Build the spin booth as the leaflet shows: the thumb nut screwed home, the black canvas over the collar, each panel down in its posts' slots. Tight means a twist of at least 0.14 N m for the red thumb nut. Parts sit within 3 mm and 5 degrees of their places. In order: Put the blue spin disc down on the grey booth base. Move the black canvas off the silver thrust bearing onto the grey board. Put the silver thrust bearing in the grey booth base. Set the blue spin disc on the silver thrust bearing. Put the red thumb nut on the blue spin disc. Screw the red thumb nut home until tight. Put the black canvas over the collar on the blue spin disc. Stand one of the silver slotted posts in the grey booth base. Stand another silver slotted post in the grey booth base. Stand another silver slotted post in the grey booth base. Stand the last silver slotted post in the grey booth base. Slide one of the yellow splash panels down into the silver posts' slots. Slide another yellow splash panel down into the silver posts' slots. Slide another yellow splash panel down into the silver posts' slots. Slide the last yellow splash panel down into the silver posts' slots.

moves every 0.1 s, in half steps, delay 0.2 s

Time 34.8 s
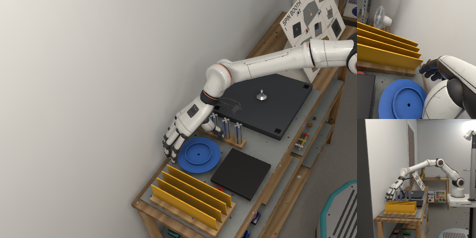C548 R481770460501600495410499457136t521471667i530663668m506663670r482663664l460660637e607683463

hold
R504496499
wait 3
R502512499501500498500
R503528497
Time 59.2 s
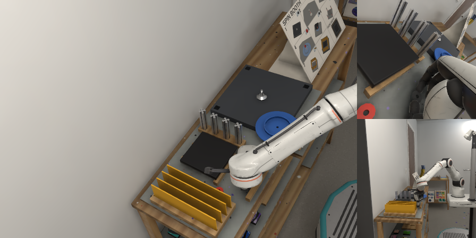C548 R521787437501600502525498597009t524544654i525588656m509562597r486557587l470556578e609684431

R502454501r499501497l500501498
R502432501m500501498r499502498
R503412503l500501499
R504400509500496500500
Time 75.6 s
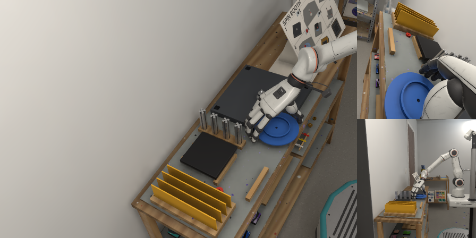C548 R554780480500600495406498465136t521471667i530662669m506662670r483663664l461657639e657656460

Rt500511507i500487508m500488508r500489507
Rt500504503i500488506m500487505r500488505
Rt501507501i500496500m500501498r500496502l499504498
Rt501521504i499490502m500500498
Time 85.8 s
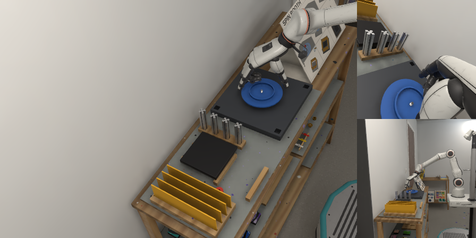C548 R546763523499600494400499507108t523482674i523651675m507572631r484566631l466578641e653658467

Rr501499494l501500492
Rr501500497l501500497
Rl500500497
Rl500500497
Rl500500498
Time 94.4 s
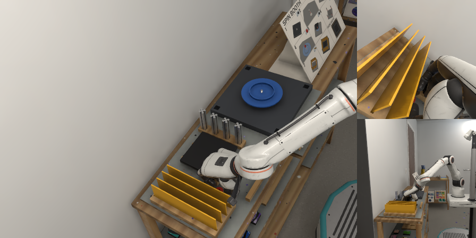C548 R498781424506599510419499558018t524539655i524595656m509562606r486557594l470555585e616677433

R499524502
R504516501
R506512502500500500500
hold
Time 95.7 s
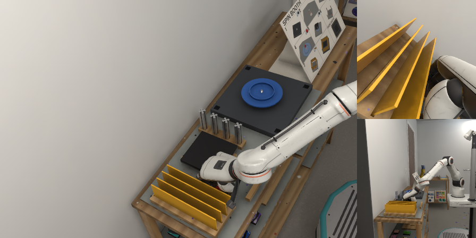C548 R496787426505599510418498558011t524543655i525590657m509561605r486557594l470555585e613679433

Ri500497498m500499495r500500496l501500496
Rt501504499r500500496
Ri501497499m500500495r500500496l501501496
Rm500500495r500500496l501501496
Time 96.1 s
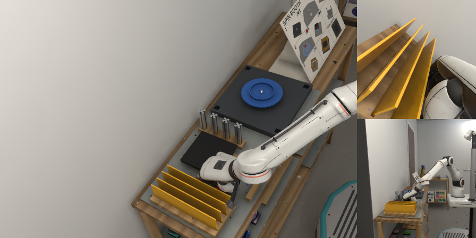C548 R496787426505599510418498558010t524543654i525588656m509561603r486557591l470555583e613679433

R504498501r500501496
R504490501m500500496r500501496l500501497
R504480501m500501496r500501497l500501497
R502464501t500502500i500498500r500502498l500501498
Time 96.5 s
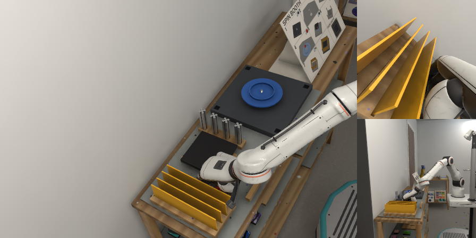C548 R496787426505599510418498558009t525544654i525588656m509561597r486557586l470556578e613679433

R502452501m500501500l500501500
R502428501m500501502r500501501l500500501
R504408501t500502499m500500503l501499502
R508396510500498500500r500500502
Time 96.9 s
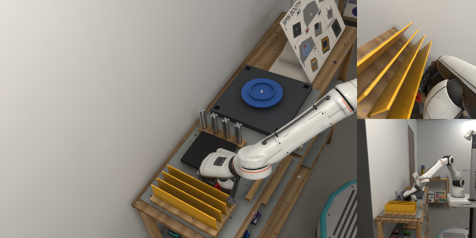C548 R496781426505599510418498558010t525544655i525588657m509562593r486559583l469558575e615677433

R514404524500496500500
R525424554500494500500t500503499i500497499
R539452580500490500500
R546478595500488500500
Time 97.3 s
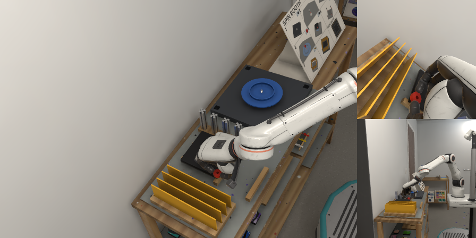C548 R497761428504599510418498557010t524544654i525588657m509562596r486559585l470557577e622672436

R547492597498488499500t501503499
R547500597501490498500
R549498599501490498500m500500499r499500499l500501499
R549496597500488500500t501504499i501496499m500501498r499501498
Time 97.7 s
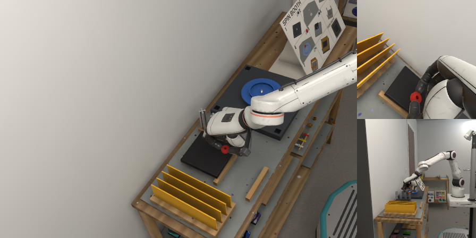C548 R506755447504599510413498549010t524544654i525588657m509562596r486559586l470557577e634663445

R547496597500488500500m500501497r499501497l500501498
R547498599500488500500r500501497
R545498596500488500500m500500498l500500498
R547498597502490501500
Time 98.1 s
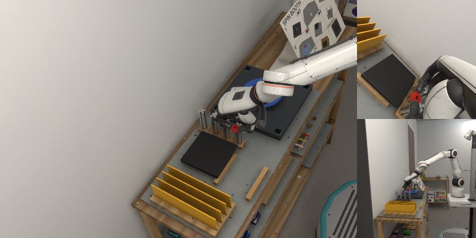C548 R516755468503599510409499541010t525544655i525587657m509563594r485559584l469558576e646659452

R547498597502490501500
R549498599502488501500
R547498597500488500500
R547496597500490500500
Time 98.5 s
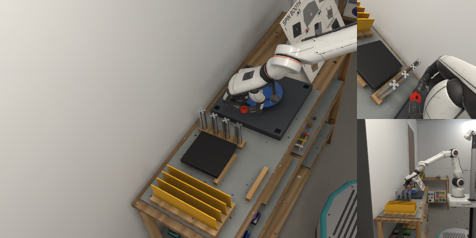C548 R526755489502599510405499533010t525544655i525587657m509563592r486560582l469558574e654657455

R547498599502490499500
R547498597502488499500
R546504595502488499500
R536530576500490500500
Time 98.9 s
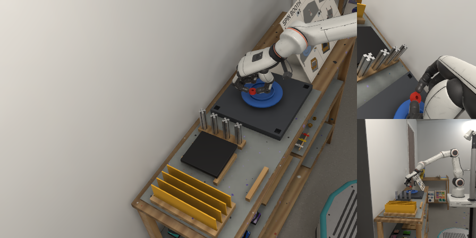C548 R536755510501599510403499524010t525544655i525587657m509563592r486560582l469558574e657656458

R526558550500494500500
R514562524
R507550506502500499500
R502526499
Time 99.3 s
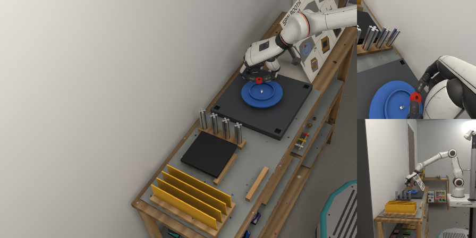C548 R544761526500600509401499517010t525544655i525587657m509563592r486560582l469558574e655657464

hold
Ri500497499m500500501r500500501l501500501
Rt501503499i500498499m500500502r500500502l501500502
Rm500500503
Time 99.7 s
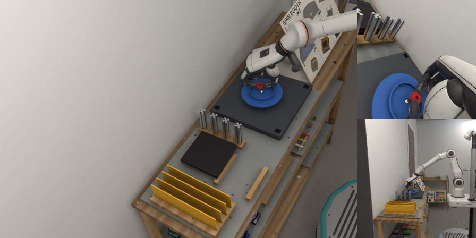C548 R544768527501599510401499517010t525544655i525587657m509563592r486560582l469558574e653658465

Rm500500503r500499502l501499502
R501498498
R499498498499498502500
hold
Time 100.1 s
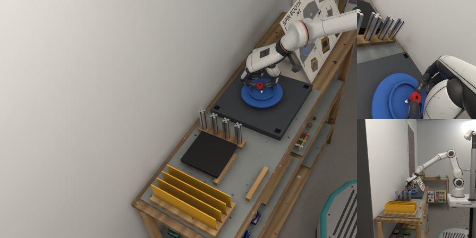C548 R544768527501599510401499517010t525544655i525588657m509563595r486559584l469558576e653658465

R502498501500500500500
hold
hold
R511506490
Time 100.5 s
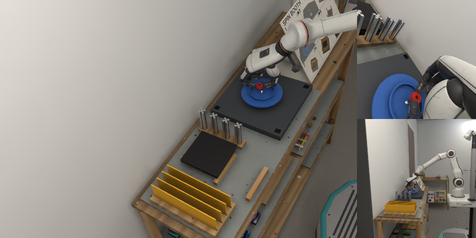C548 R544768527500599510401499516010t525544655i525588657m509563596r486559585l470557577e653658465

R516512486502500501500
R513510489
R507508496
R502506501
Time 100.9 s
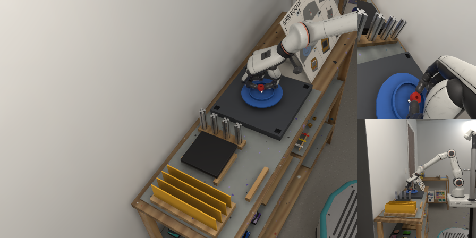C548 R545769526500599511401498516010t525544655i525588657m509563596r486559585l470557577e654658464

R499504502
R502504501
R502504499
hold
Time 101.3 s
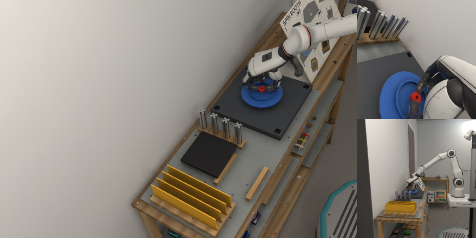C548 R546771525500599511401498516010t525544655i525588657m509563596r486559585l470557577e653658465

R502500501
hold
hold
R502500499500502500500
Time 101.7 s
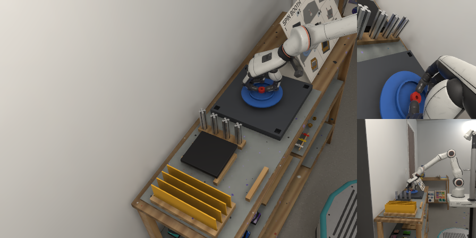C548 R546772525500599511401498516010t525544655i525588657m509563596r486559585l470557577e653658465

R502502499502506501500
R502502501502514501500
R502500499500522500500t499502499m500499501r500500501l500500501
R502500499500526500500
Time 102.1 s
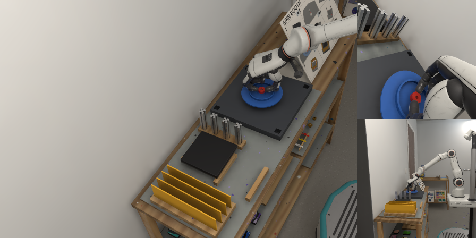C548 R546772525500599511402498518010t525544655i525588657m509563596r486559585l470557577e653658465

R502500499500526500500
R501500498500522500500i500497499
R501498498500518500500t501503500m500501499r500500499l501501499
R502498501502512499500t502504499i501496499m500501498r500501498l501501498
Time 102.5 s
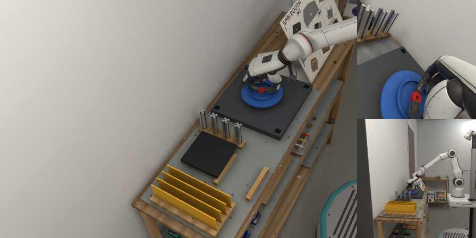C548 R546772525502599511407498536009t524544654i525587656m509562597r486559586l469557578e654657463

Rm500501497r500501497
R502500501500502500500m500500497r499501497l500501498
Rt501503499i500497499m500500499r499500499l500500499
R502500499500500500500t501502499i500498499m500500501r500500501l501500501
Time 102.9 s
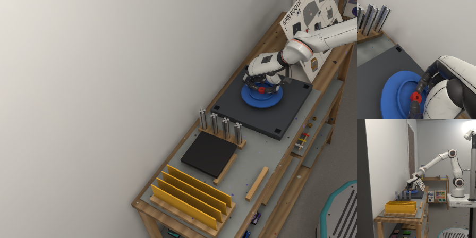C548 R546772525504599511410499544010t524544655i525587657m509563595r486559584l470558576e654657462

Rt501501500i500499500m500500501r500500501l501500501
Rt501500500i501500500
R502498501t500499500i500501500r500500499
Rt500498500i500502500
Rt500497500i500502500
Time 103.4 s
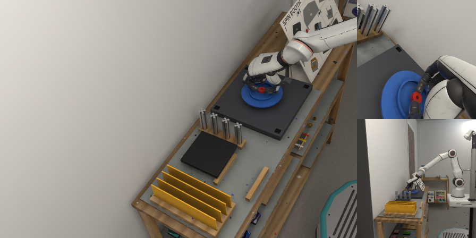C548 R546772525504599511410499544011t524543655i526588657m509563594r486560584l470558576e654657462

Rt500496500i500503500
Rt500495500i499506500m500499504r500499503l500499502
Rt500497500m500499507r500501505l500500504
Rt500499500m500500508r499501505l499500504
Rm500500506r499500504l500500502
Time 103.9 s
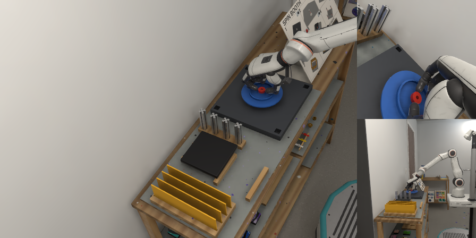C548 R546772525504599511410499544017t524539655i525592657m509562595r486559584l469558576e654657462

Rm500500504r500500503l500500502
Rr500499502l501500502
R502490499r500499502l501500502
R502474499m500500501
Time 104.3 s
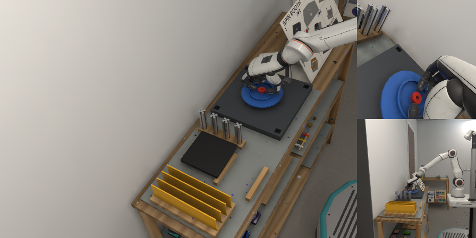C548 R546772525504599511410499544019t524538655i524595657m509562604r485559590l469558581e654657462

R502462501498496501500r500499502l501499501
R503462503493488502500
R503468505489484501500r500499501l500499501
R501478504487482503500r500499501l500499501
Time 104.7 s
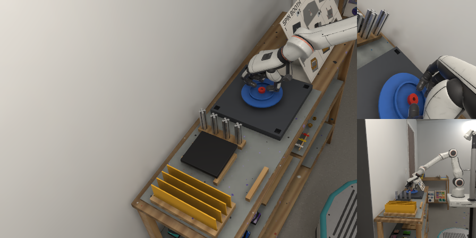C548 R546768525503599510410499543019t524538655i524595657m509562605r486558592l469557583e656657461

R501486502487482503500
R501492502489486501500l501499501
R502494501493492502500
hold
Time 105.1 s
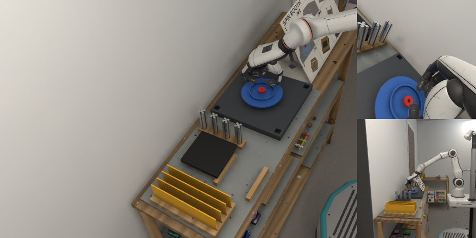C548 R546763525501600503405500531019t524538655i524595657m509562605r486557594l469556584e656657463

hold
hold
hold
hold
hold
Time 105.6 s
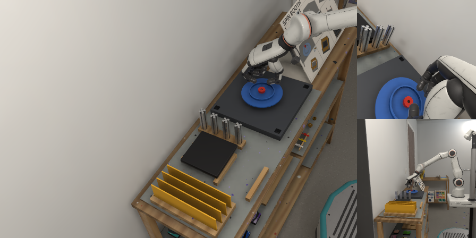C548 R546762525500600500404500528019t524538655i524595657m509562605r486557594l470555585e656657464

R502500501
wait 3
Rt500499502i499503503m500500502
Rt500490512i500515514m499502519
Rt500472521i501534521m498522550
Rt499456518i506544515m499565565
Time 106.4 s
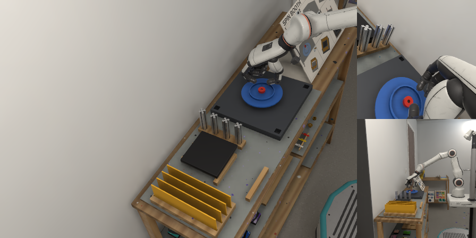C548 R546763525500600500404500528020t524538655i524596658m509562606r486557594l470555585e655657464

Rt500460508i507531505m501580549
Rt498476500i505513500m502562520
Ri505505499m501529502
Rt498497499i503504499
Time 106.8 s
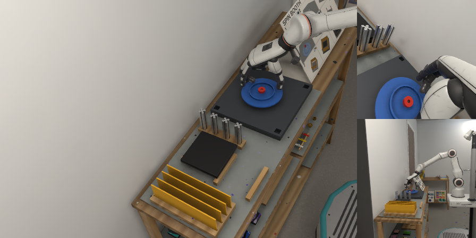C548 R546763525500600500404500528116t523494677i529643678m507620676r486557594l470555585e655657464

Rt499501500i502501499m500501499
R504498501500488500500t500506501i501493501m500493500
R504498501500468500500t500512501i501486501m500488500
R502496501500456500500t500514500i500486500m500488500
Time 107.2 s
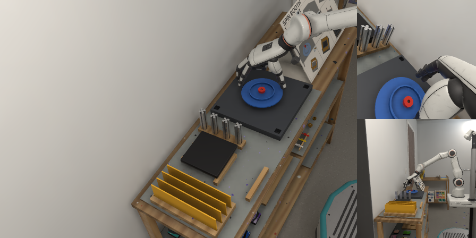C548 R546763525500600500404500528136t521486676i533648677m509648678r486557594l470555585e655657464

R500496500500450500500t500512500i500489500m500488500
R500496500498440499500t500511500i500489500m500488500
R502496499498428499500t500513500i500487500m500488500
R502496501498420499500t500513500i500488500m500488500
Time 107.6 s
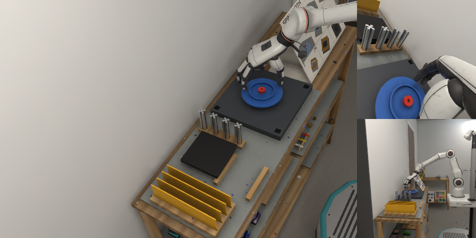C548 R546762525500600501400500498110t522501676i534631678m508634678r486557594l470555585e652659468

R500498500498414499500t500511500i500488500m500488500
R500498500496410499500t500510500i500488500m500488500
R500498500497410497500t500510500i500488500m500488500
R501498498497410497500t500509500i500488500m500488500
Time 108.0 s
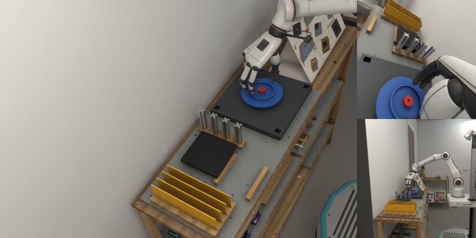C548 R546761525500600501418501442079t522516677i534615678m508618678r486557594l470555585e642665480

R501498498497412497500t500509500i500488500m500488500
R501498498497436495500t500509500i500495500m500488500
R499500498499470496500t500510500i500494500m500495500
Rt500509500m500495500
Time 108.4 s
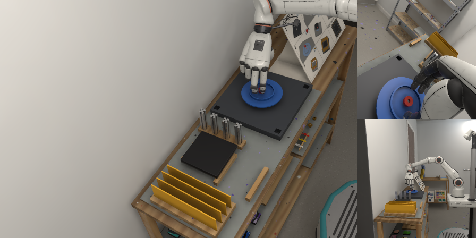C548 R546761525498600500473500404052t522528677i534599678m508602678r486557594l470555585e627677491

Rt500506499i499493499m500496499r500500499l501500499
Rt499500500i500499500m500498500r501500500l501500500
R502498499t500503499i500498499m500498499r500500499
Rt501512497i500495498m500495498r500501497l500501497
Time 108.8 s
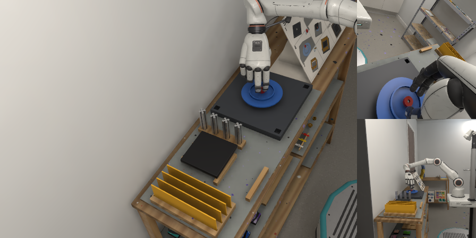C548 R546761525500600500486500401034t522538676i534593678m508594678r486557594l470555584e623681492

Rt500502500i500499500m500499500r499500500l500501500
R502498499t500505499i500499500m500498500r500500498l500500498
Rt499493502i500505502m500504502r500500502l500500502
hold
